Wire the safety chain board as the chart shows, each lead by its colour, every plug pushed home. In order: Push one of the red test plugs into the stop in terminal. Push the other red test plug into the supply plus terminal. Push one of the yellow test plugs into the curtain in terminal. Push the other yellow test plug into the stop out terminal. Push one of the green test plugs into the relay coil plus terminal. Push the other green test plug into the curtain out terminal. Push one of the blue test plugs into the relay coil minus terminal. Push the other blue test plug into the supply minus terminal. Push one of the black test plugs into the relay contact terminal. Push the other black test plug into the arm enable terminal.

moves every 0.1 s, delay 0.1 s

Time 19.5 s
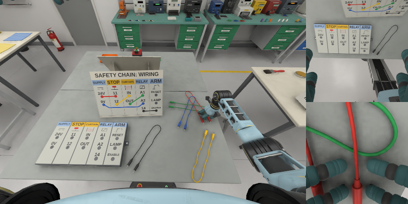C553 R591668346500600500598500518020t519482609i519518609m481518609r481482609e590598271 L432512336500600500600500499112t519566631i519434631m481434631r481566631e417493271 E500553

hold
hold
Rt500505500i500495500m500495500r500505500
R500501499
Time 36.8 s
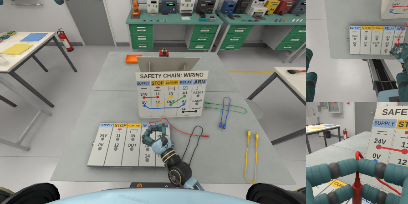C553 R495621308449504586586500551000t519495608i519506608m481512608r481489608e565606198 L432512337500600500600500499112t519566631i519434631m481434631r481566631e418493271 E500553

B500501500
B500501500
B500502500
B500504500
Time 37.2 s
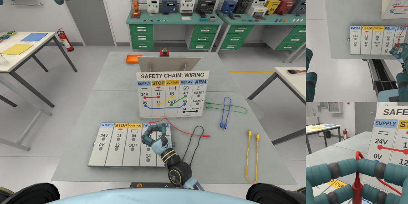C553 R495621308449504586586500551000t519495608i519506608m481512608r481489608e565606198 L432512337500600500600500499112t519566631i519434631m481434631r481566631e418493271 E500553

B501505500
B501506500
B500508500
B500509500
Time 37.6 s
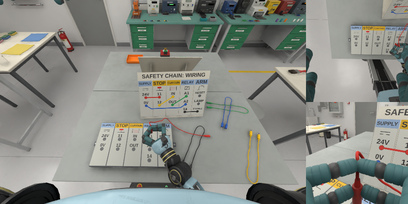C553 R495621308449504586586500551000t519495608i519506608m481512608r481489608e565606198 L432512337500600500600500499112t519566631i519434631m481434631r481566631e418493271 E500553

B500509500
B500509500
B500510499
B500510499
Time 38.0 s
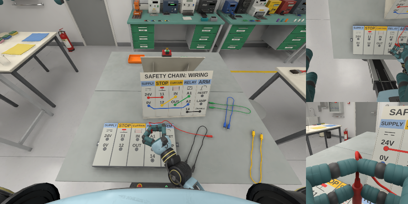C553 R495621308449504586586500551000t519495608i519506608m481512608r481489608e565606198 L432512337500600500600500499112t519566631i519434631m481434631r481566631e418493271 E500553

B500510500
B501509500
B501508500
B500507500
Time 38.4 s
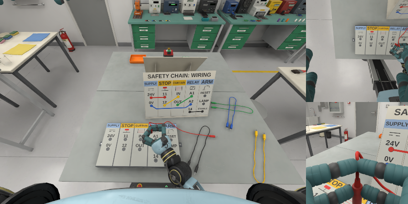C553 R495621308449504586586500551000t519495608i519506608m481512608r481489608e565606198 L432512337500600500600500499112t519566631i519434631m481434631r481566631e418493271 E500553

B500506500
B500505500
hold
B500501500
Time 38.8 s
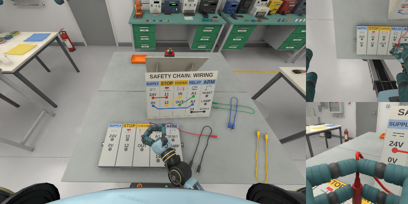C553 R495621308449504586586500551000t519495608i519506608m481512608r481489608e565606198 L432512337500600500600500499112t519566631i519434631m481434631r481566631e418493271 E500553

B500501500
B500502500
B500504500
B500505500
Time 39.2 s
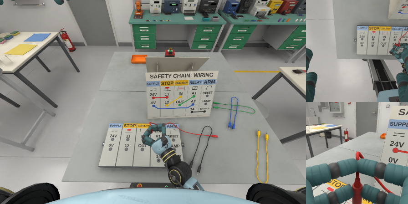C553 R495621308449504586586500551000t519495608i519506608m481512608r481489608e565606198 L432512337500600500600500499112t519566631i519434631m481434631r481566631e417493271 E500553

B500507500
B500508500
B500509500
B500509500
